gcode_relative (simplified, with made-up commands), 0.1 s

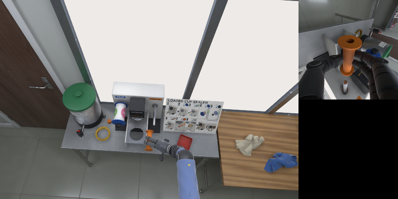R 738 -602 222, 43 64 -64, 0 70 71, 24, tips 0 -25 176, 15 22 177, -15 22 178. Base. Camera 289 -586 1550, 50 1 -86, 5 -100 3

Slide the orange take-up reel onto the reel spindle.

G91 G1 X3.2 Y-4.2 Z3.6 A0.0 B0.0 C0.0 S9.4
